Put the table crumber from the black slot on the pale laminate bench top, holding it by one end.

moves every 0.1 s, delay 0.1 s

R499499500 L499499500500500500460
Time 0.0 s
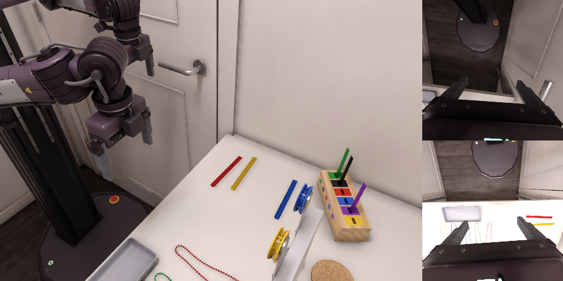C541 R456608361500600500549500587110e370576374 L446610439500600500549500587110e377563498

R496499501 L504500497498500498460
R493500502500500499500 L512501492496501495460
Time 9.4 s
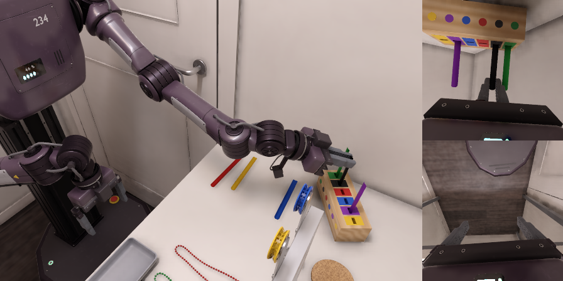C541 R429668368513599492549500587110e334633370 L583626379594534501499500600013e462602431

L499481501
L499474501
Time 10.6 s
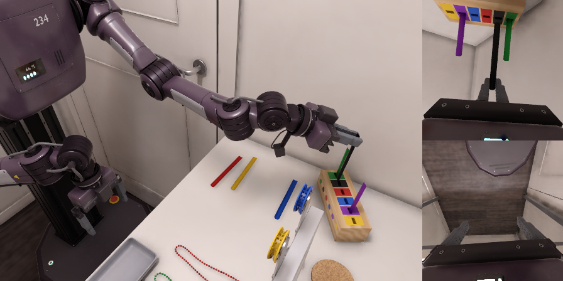C541 R429668368513599492549500587110e334633370 L579610379592540502497502600013e462602432

L468509500494494514500
L471511501494493516500
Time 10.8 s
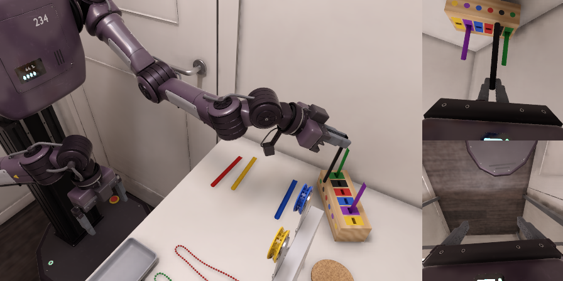C541 R429668368513599492549500587110e334633370 L572612379587549503493506600013e460603430

L474512501494493516500
L476512501494493516500
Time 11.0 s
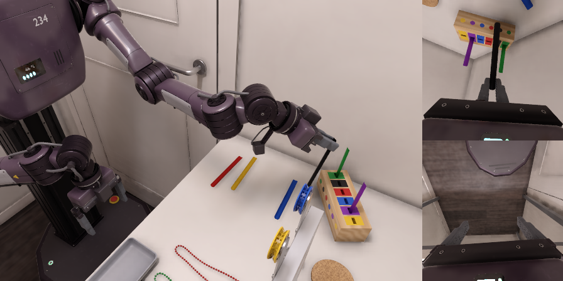C541 R429668368513599492549500587110e334633370 L566615379580559505487510599013e460601428

L476513501494493516500
L477514501494493516500
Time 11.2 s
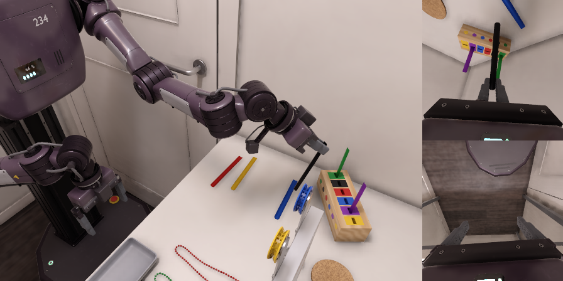C541 R429668368513599492549500587110e334633370 L561618379572569506480512597013e459599426

L478514501494493515500e504488494
L479515501494493515500e506490498
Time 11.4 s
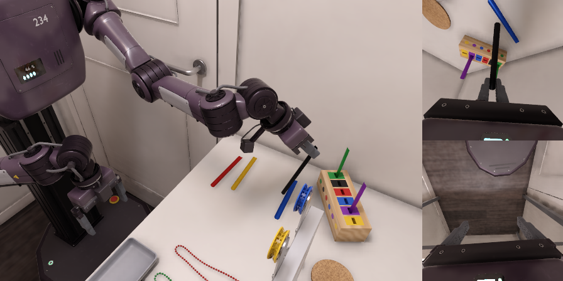C541 R429668367513599492549500587110e334633370 L556622378564577506473514595013e460597424

L480515502494493516500e506491500
L480516502494493516500e506493501
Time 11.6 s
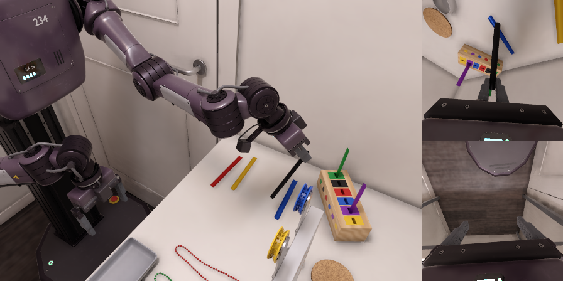C541 R429668367513599492549500587110e334633370 L552625379554584506467515593013e461595424

L480516501494494516500e504495501
L481516500494494515500e502494498
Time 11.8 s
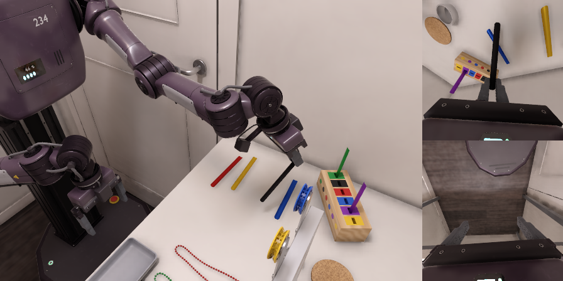C541 R429668368513599492549500587110e334633370 L548629378543590504460515591013e462594425

L482516501494493515500e501493497
L481517500494493516500
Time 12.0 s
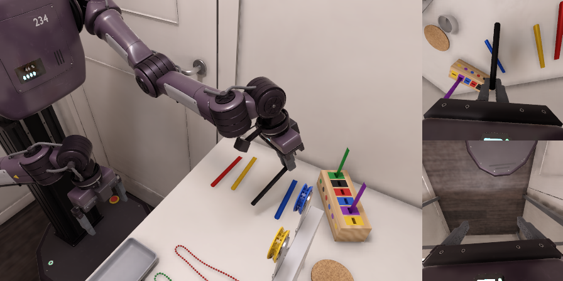C541 R429668368513599492549500587110e334633369 L544633378532595502454514588013e462593424

L482517500493494516500
L483518500493494515500
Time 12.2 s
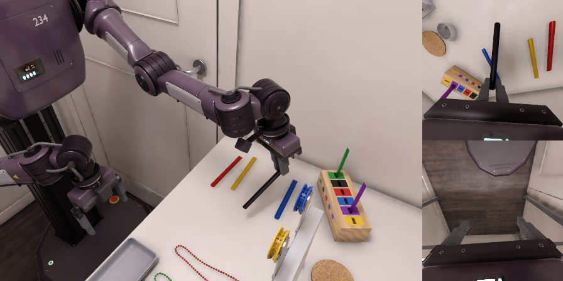C541 R429668368513599492549500587110e334633369 L541637378520598498448512585013e463592424

L483518500494493515500
L483517499494493515500
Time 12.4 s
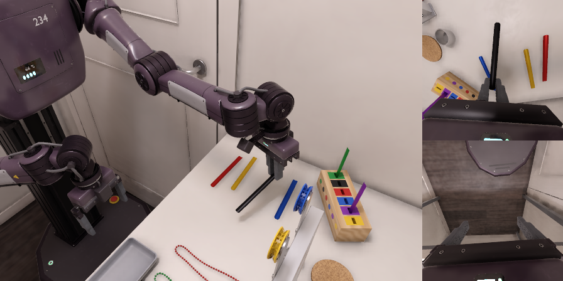C541 R429668368513599492549500587110e334633369 L537641378509599495442509581013e463591423

L484517499494494515500
L484518499494494515500
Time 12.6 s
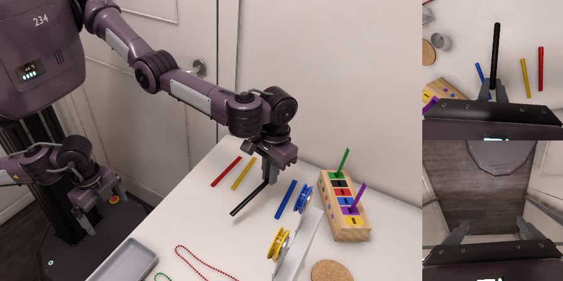C541 R429668368513599492549500587110e334633369 L534645377498600490438506578013e463590423

L483519498494494514500
L482522495495495511500
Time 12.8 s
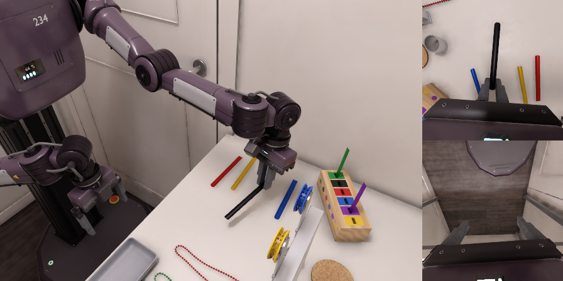C541 R429668368513599492549500587110e334633369 L530650376487598485433502575013e464589423

L481525494497496507500
L487522496498498503500
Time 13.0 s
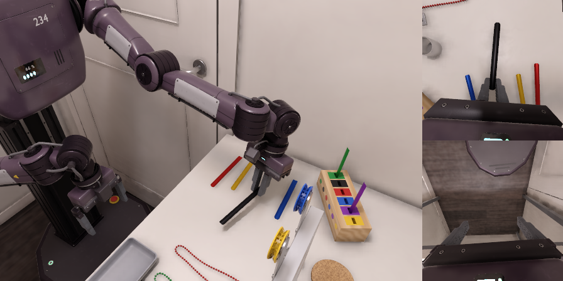C541 R429668368513599492549500587110e334633369 L527656375482597483431500573013e463591423

L495517500
L499511502500500500500
